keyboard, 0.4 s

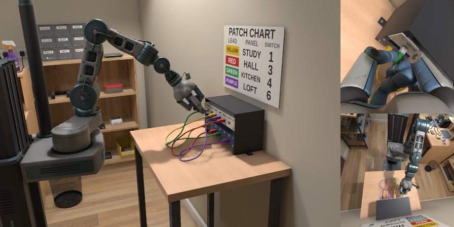R 119 395 1290, 62 78 3, 23 -15 -96, 8, tips 0 -12 157, -15 0 129, 0 14 160, 23 0 97. Base. Camera 1372, -1 30 95, 100 4 0

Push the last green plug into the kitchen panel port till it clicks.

> d1 r1 x8
